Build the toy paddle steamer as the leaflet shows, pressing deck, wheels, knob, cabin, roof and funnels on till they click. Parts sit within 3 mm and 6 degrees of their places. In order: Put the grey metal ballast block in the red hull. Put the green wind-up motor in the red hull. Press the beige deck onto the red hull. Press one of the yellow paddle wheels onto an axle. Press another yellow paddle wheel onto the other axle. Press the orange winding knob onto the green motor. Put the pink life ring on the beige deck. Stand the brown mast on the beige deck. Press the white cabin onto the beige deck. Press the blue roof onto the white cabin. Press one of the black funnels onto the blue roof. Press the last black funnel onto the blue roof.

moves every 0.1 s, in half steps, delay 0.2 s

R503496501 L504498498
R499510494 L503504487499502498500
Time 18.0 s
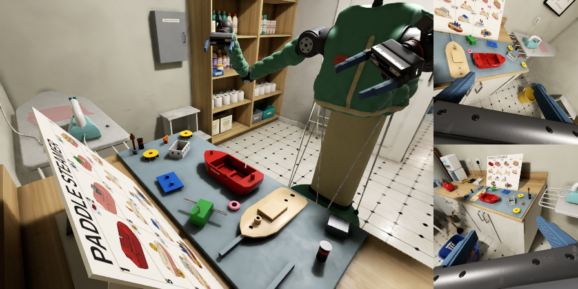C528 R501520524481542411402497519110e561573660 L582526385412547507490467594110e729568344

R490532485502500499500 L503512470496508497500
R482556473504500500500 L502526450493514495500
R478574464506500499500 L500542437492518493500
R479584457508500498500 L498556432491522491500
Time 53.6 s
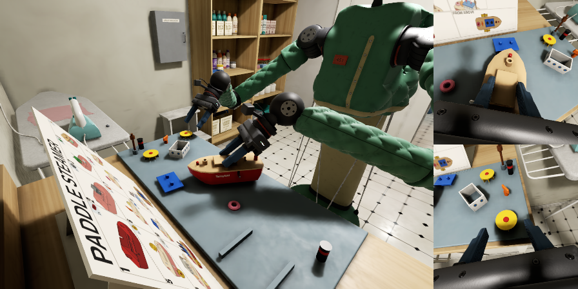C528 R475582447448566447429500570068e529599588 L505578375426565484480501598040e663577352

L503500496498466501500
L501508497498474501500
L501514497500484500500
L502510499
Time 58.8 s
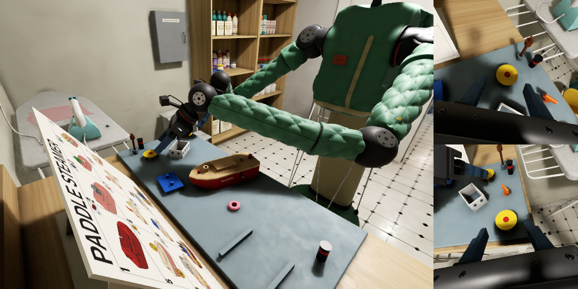C528 R475582447448566447429500570068e529599588 L452582403432573495493500600068e612568381

R478526477 L470526502
R478526477499498503500 L471528501499500503500
R484522481 L478522500
R490512485 L487514500
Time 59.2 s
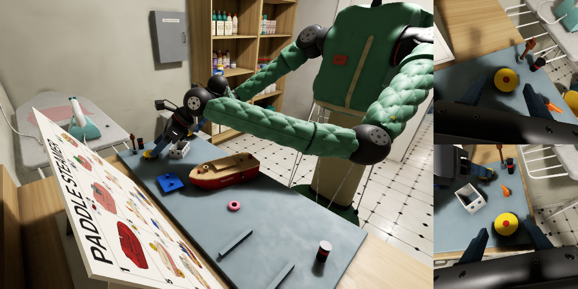C528 R472586444448566447429500570068e529600585 L447586403431572495492499600068e609568384

R498504492 L496504500
hold
hold
R502496499500500500460 L503496501500500500460
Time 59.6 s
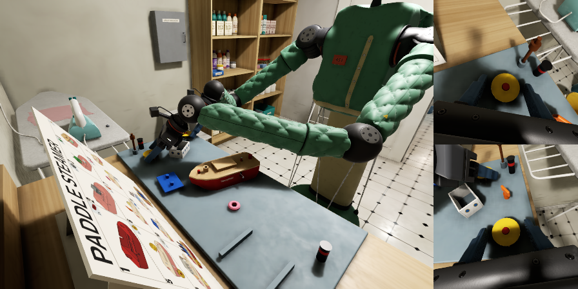C528 R469590441447566446428500569068e530601583 L443591403431572495492500600068e606568387

R502496499500500500460 L502496499500500500460
R502496499500500500460 L502496499500500500460
R503496501500500500490
R503496501500500500490 L504496500501500502460
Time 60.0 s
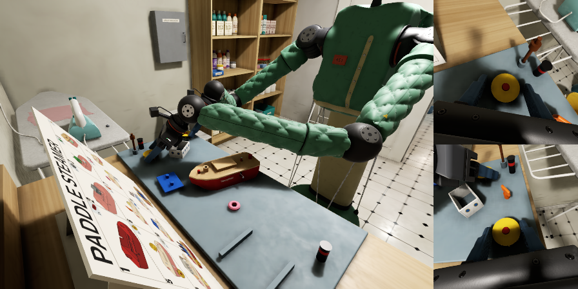C528 R469590441448566446428500569048e530601583 L443591403431572495492500600057e606568387

R503496501500500500490 L504496500501500502490
L504496500500500500490
L503496501500500500490
hold
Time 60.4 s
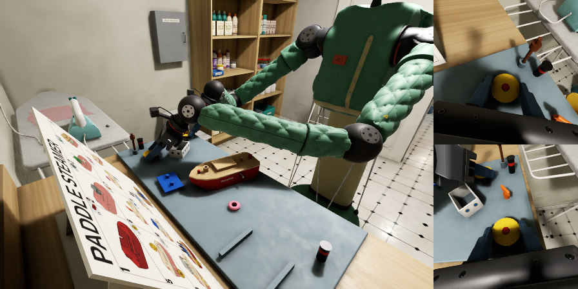C528 R469590441448566446428500569048e530601583 L443591403430572495492500600048e606568387

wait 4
R504482500505508496500 L504472500499498498500
R504468500511518490500 L504446498500496496500
R509468496514524487500 L507432496502486490500
R513478491514526484500 L513436491503476483500
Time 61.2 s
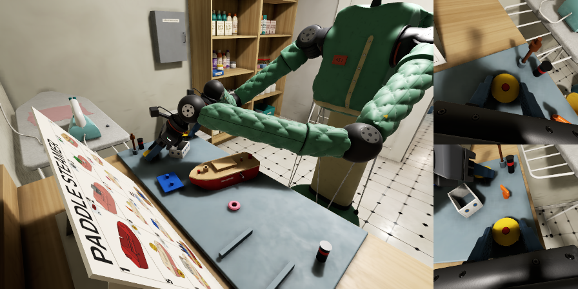C528 R469590441447567448430500571048e529600582 L443589403431572494492500600048e606567387

R516482488514528482500e473476431 L522440487505472478500
R517486485513528480500e464460440 L530448483506472477500
R519488484512528479500e463456442 L539458479506472477500
R521490483512526479500e468458444 L548468474506470477500
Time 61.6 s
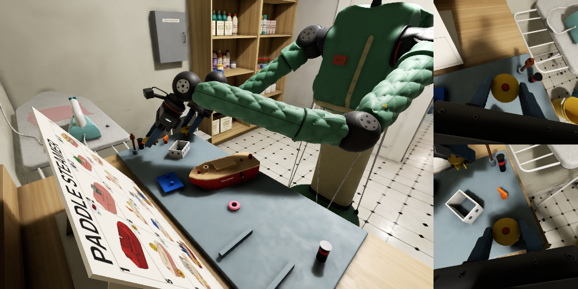C528 R471585439448579468447500585048e522595566 L446575400443581486474499597048e600555387

R523492480510526479500e473460444 L552474470509470478500
R523492480507528479500e476462447 L554482469510472479500
R522494482507528479500e480464450 L554490469510472479500
R522494482507526479500e482466451 L555490471512470479500
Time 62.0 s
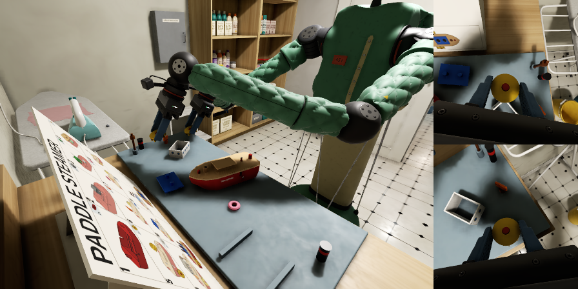C528 R475584436455588482463500593048e517588558 L455569396459589481456499590048e599551386

R523496480505526478500e486470453 L556492473513472480500
R523496480502528477500e487470455 L557496470515472481500
R523494480502528477500e490474458 L555498471516472483500e502484490
R524494477502526477500e493476459 L555498471516470483500e505478484
